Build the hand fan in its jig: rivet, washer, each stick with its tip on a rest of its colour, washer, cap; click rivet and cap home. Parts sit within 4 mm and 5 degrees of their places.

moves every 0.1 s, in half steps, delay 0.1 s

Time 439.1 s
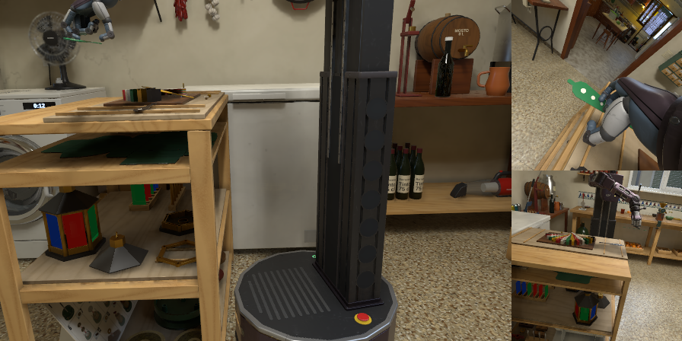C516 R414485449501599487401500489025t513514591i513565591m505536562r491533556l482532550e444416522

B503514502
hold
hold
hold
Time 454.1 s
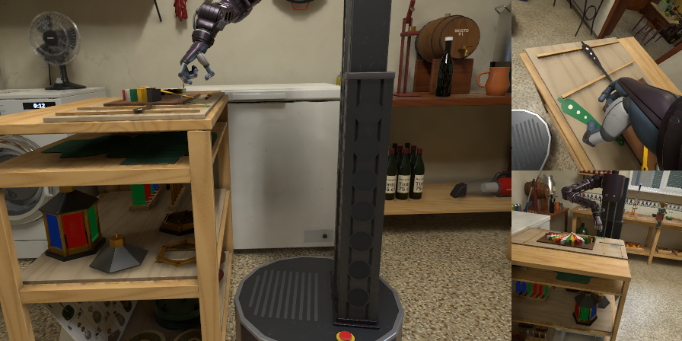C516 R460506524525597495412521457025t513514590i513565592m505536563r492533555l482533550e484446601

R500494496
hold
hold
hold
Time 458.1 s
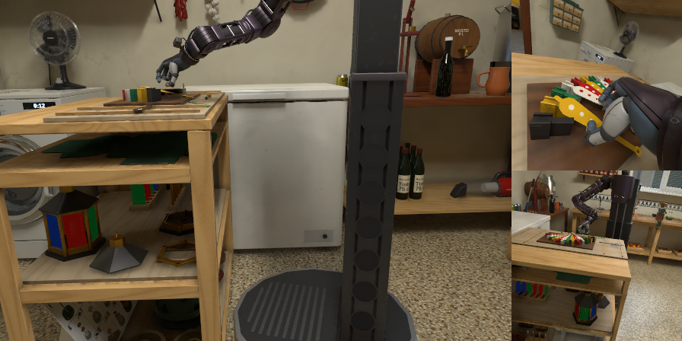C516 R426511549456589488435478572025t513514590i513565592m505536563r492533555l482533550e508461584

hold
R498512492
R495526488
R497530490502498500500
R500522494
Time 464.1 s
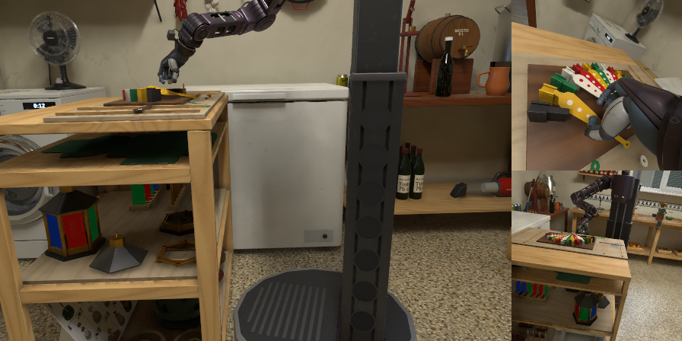C516 R430511550483597483429500570014t514521590i514558592m505536562r492534556l483533550e505456586

R500500498500500500500
hold
hold
hold
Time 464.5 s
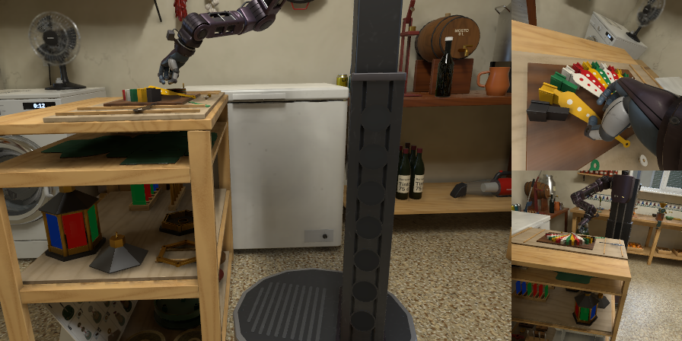C516 R430511550483597483429500570014t514521590i514558592m505536562r492534556l483533550e505456585

R500508500
R500518500
R500526498
R502528496
R502526498e498504496
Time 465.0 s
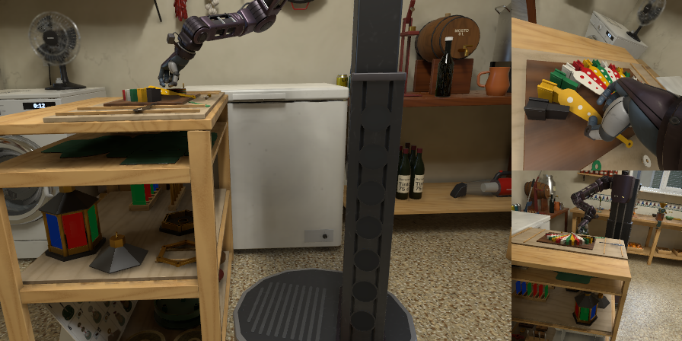C516 R429515551483597483429500570014t514521590i514558592m505536562r492534556l483533550e505458584

R502520498e498502498
R500512500
hold
R500502498
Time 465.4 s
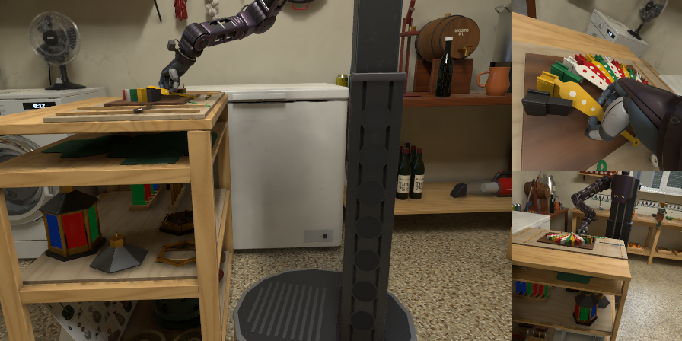C516 R430518551483597483429500570014t514521590i514558592m505536562r492534556l483533550e505458584

hold
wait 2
Rt501505500i501495500
hold
Ri501495500
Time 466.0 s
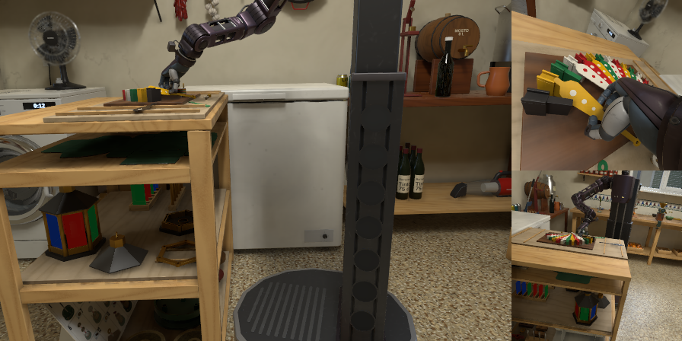C516 R429519551483597483429500570008t515525591i515554592m505536562r492534556l483533550e504458584

Rt500502500i501494500
Rt500501500
Rt499497500i500494500
Ri500494500
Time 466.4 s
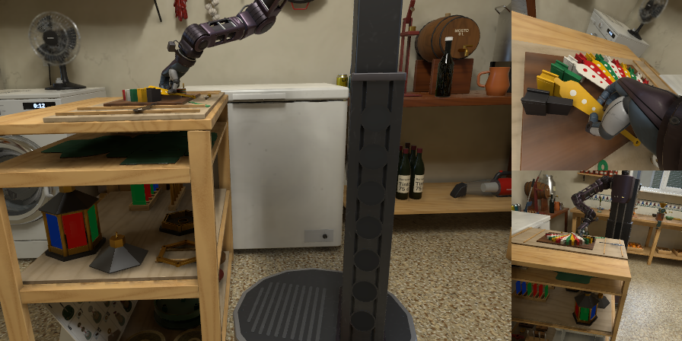C516 R429519551483597483429500570004t515526591i516549592m505536562r492534556l483533550e504458584

Ri501495500
Rt500501500i500499499
Rt501505499i501497498m500500499r500500499l500500499
Rt501505500i500498499m500501500l500499500
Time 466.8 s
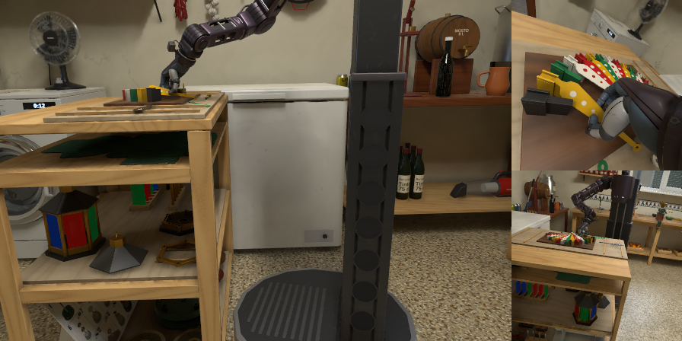C516 R429519551483597483429500570003t514525590i516545591m505536562r492534556l483533550e504458584

Rt500505500
Rt500505500m500500501
Rt500501500i500500501
Rt500502499i500498499l500501500
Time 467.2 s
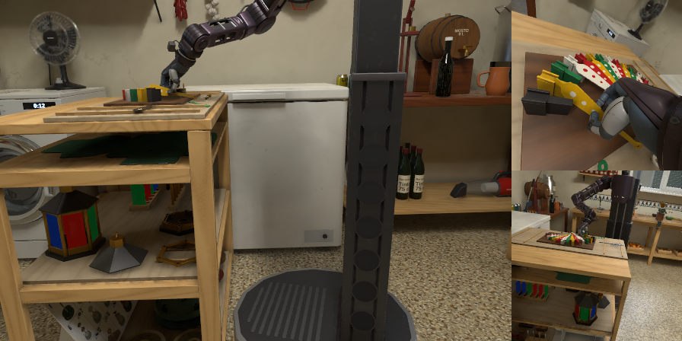C516 R430518550483597483429500570000t515529591i516543591m505536562r492534555l482532550e504458584

Rt501504497i501496497m500500498r500500498l500501498
Rt501506496i501494496m500500497
Rt501506497r500500497
Rt500506498i501495498m500500497l501500498
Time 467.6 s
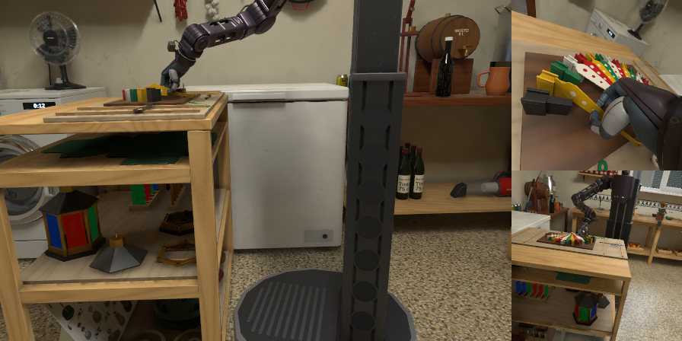C516 R429519551483597483429500570000t515530590i516541590m506536560r492534553l482533548e504458584

Rr500500498
Rt500507497i501494497m500500497r500500498l500500498
Rr500500498l500500498
R502498498
Rt501507497m500500497r500500498l500500498
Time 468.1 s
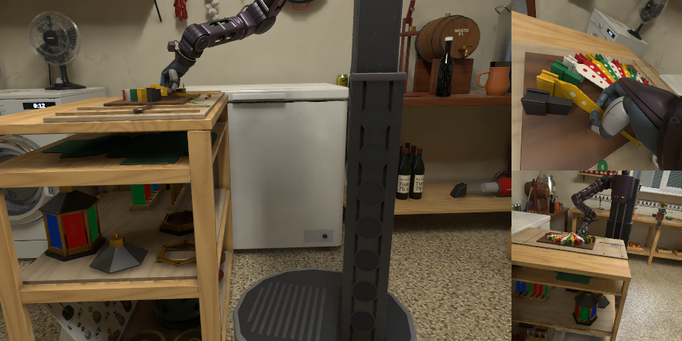C516 R430518551483597483429500570000t515530590i517541591m506536556r492534550l482533545e504458584

hold
hold
Rm500501499r499501499l500501499
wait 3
R500496498m500500499r500501499l500501499
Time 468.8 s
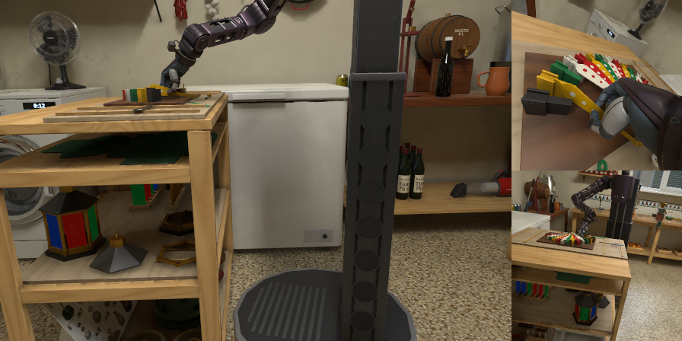C516 R430518551483597483429500570000t515530590i517541591m506537553r491534548l482534544e505458584

R500492498
R500484498
R502478498
R502470498
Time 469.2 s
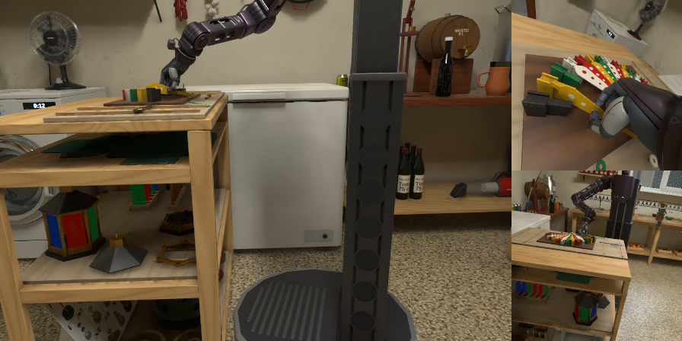C516 R430515551483597483429500570000t515531590i517541591m506537552r491535547l482535543e505457585

R500464498
R500460498
R500458498
R500462498
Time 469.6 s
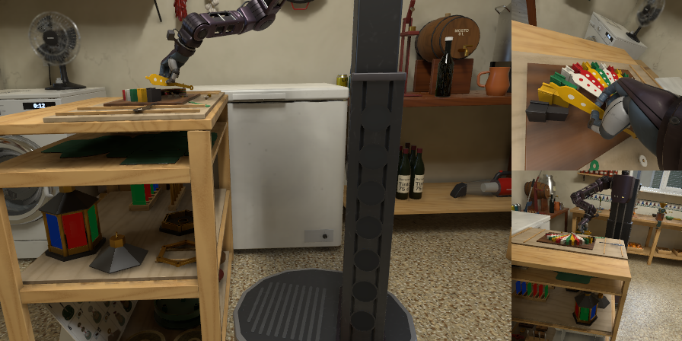C516 R430509551483597483429500570000t515531590i517541591m506537552r491535547l482535543e504455586

R500466498
R500480498
R502490498
hold
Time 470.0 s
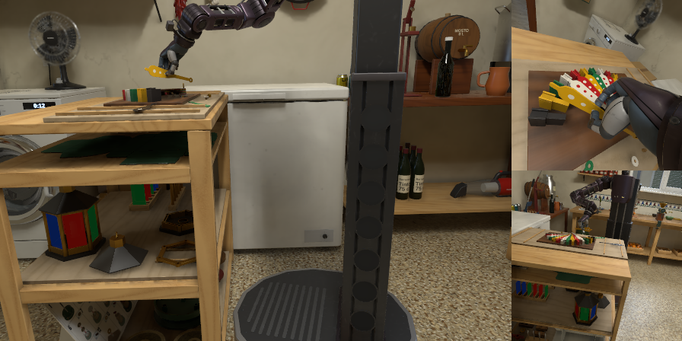C516 R430505551483597483429500570000t515531590i517541591m506537552r491535547l482535543e504453587

hold
hold
R497496486500496498500
R490492473500490494500
R481490449497482490500e465492482
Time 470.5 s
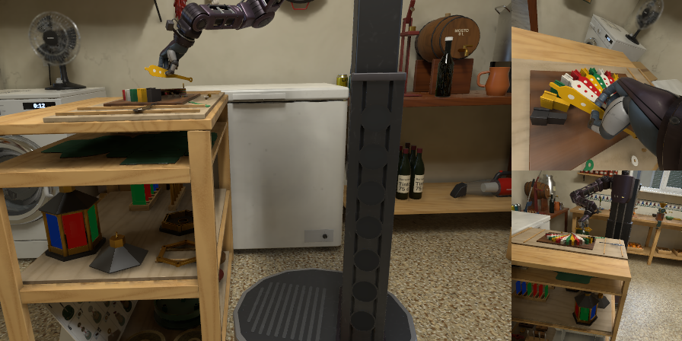C516 R429504549485597482427501568000t515531590i517541591m506537552r491535547l482535543e503453586

R474490427497474486500e448488473
R466494406497468482500e428474462
R464498394497462480500e413460453
R461498388497460478500e412462441
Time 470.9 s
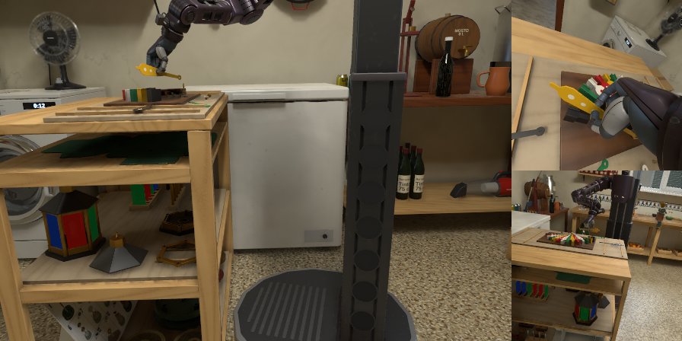C516 R424503532499598479415511552000t515531590i517541591m506537552r491535547l482535543e490449579

R461498388499460478500e420476427
R461498388501460478500e427486414
R461500386501460480500e432490404
R461508386503462480500e438490391
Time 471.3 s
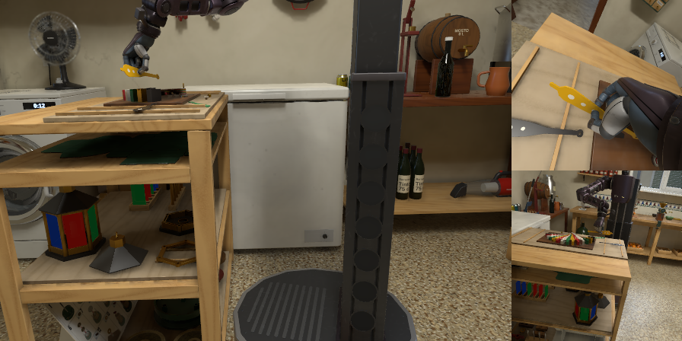C516 R417503511520596481407525528000t515531590i517541591m506537552r491535547l482535543e475445563

R464520392503464482500
R471536410505468484500
R480552431503476488500
R490560459502486494500
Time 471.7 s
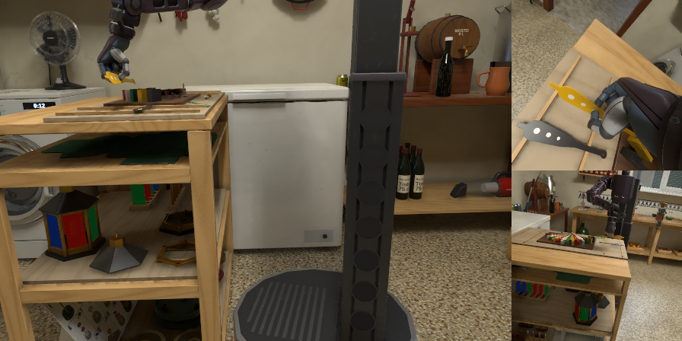C516 R411509493534593489407535509000t515531590i517541591m506537552r491535547l482535543e467446541

R495560480502494498500
R500546496
R500530500
R500516500
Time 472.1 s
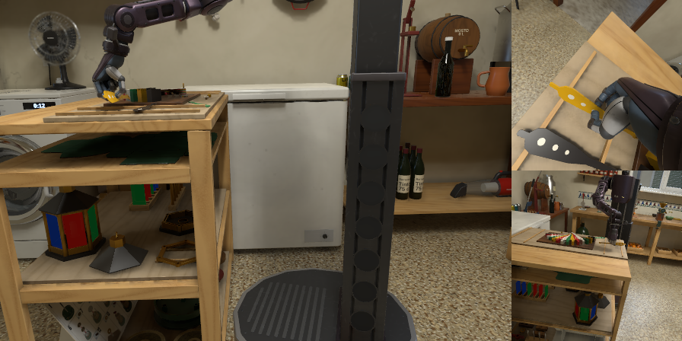C516 R410519491536593491407536506000t515531590i517541591m506537552r491535547l482535543e468450534

hold
hold
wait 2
R502498500
R504498500
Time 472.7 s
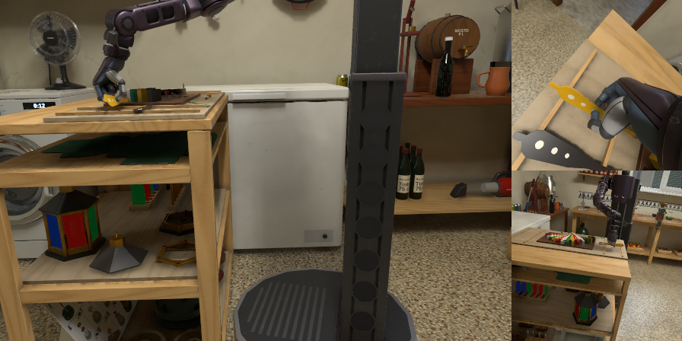C516 R410520491535593491407536506000t515531590i517541591m506537552r491535547l482535543e468450533

Rt502507497i501493496r500501500
hold
hold
R502506498
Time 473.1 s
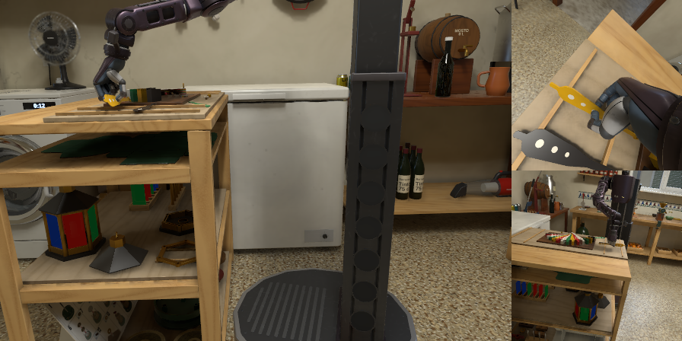C516 R410520491535593491407536506000t515530591i516541591m506537552r492536547l482535543e468450534

R502512498
R502514498
R502512500
hold
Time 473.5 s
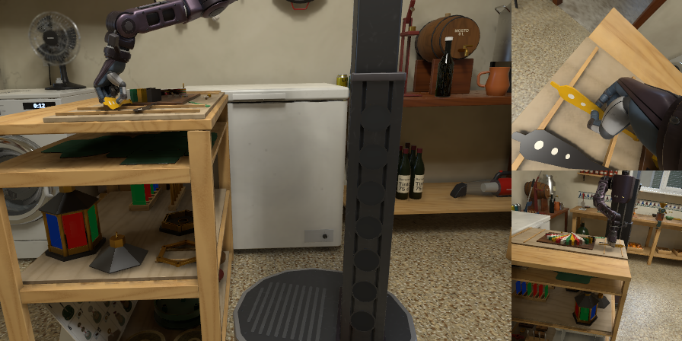C516 R410522491535593491407536506000t515530591i516541591m506537552r492536547l482535543e469452532

hold
hold
Rt501504499i501497498
R500500498t499500500i500499500
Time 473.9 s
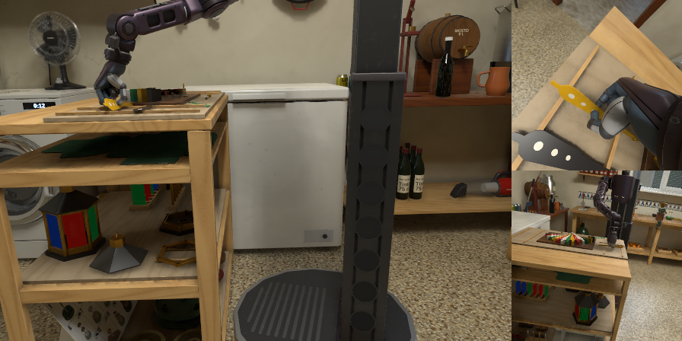C516 R410522491535593491407536506000t515530591i516541591m506537552r492536547l482535543e469452532

Rt500498500i500502501
Rt500495500i499504501
Rt500490500i498515500m500499502r500500501l500500501
Rt499481500i497524499m500500505r500500503l501497503
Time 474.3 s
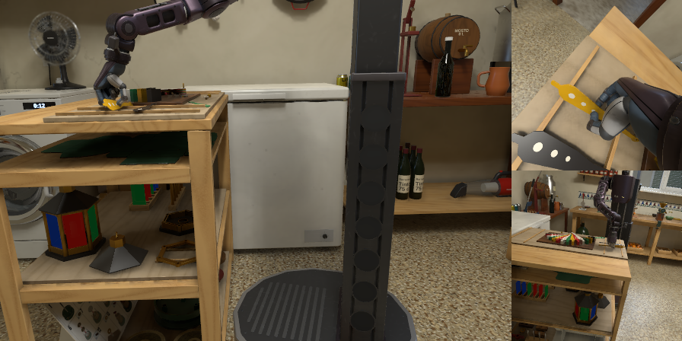C516 R410522491535593491407536506004t515525591i516546592m506537553r492536547l482535543e469452532

Rt499487500i498520499m500500506r500498505l500499503
Rt499494499i499511499m500501506r500499503l500499505
Rm500500505r500498504l500500504
hold
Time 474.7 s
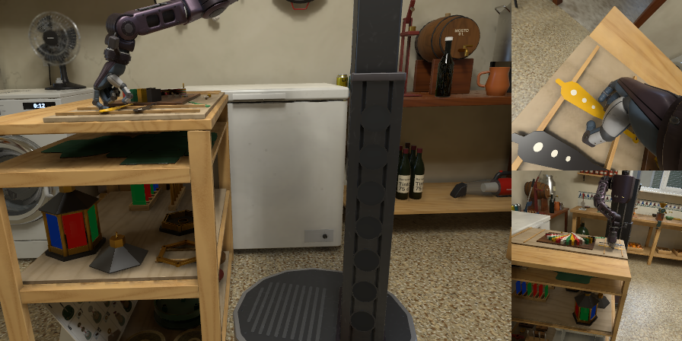C516 R410522491535593491407536506025t514514590i514565591m506537560r492535552l482533548e469452532

Rm500499502r500499503l501499502
R502498500
hold
Rr500500501
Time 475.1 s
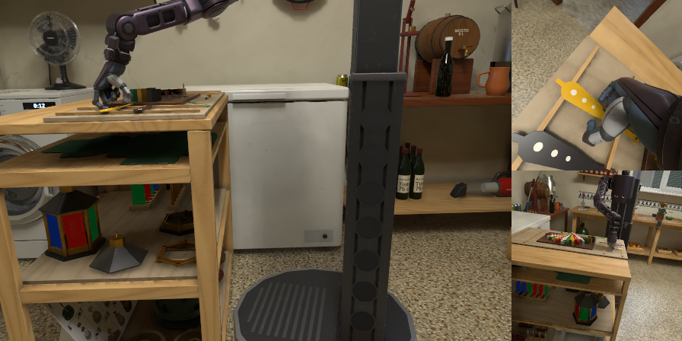C516 R410522491535593491407536506024t514514590i514565591m506536562r492533555l482532550e469452532

R500498500
R498500498
R496500498
hold
R498498498
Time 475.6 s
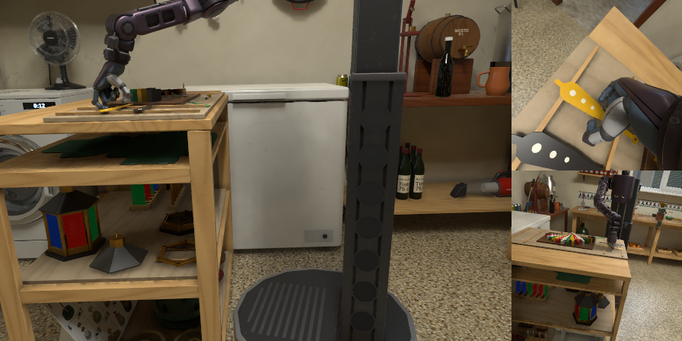C516 R410522491535593491407536506024t514514590i514565591m506536562r492533555l482532550e469452531

R496498498
R496498498
R496498498
R496498500
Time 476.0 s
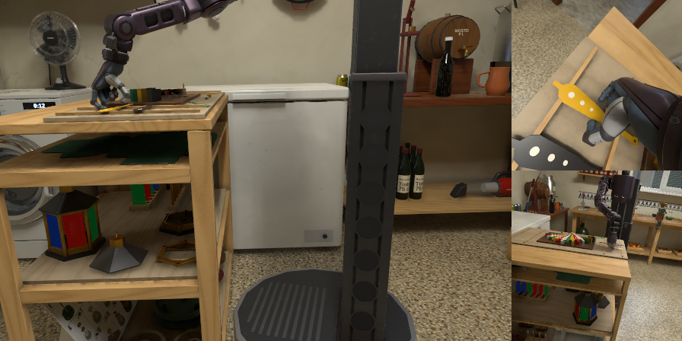C516 R409522491535593491407536506024t514514590i514565591m506536562r492533555l482532550e469451530

R496498500
R496498500
R496496498
R498496498
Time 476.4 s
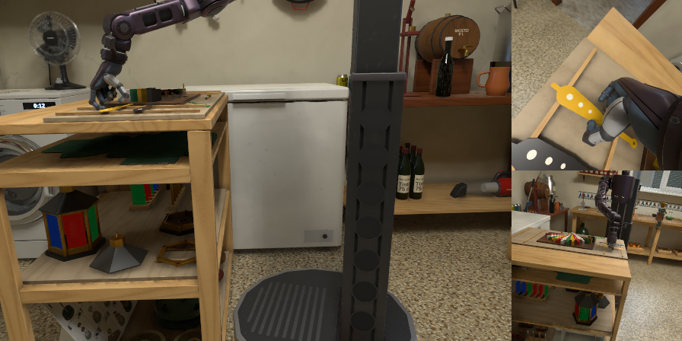C516 R408522491535593491407536506024t514514590i514565591m506536562r492533555l482532550e468451528

hold
hold
R502494500
R502488500
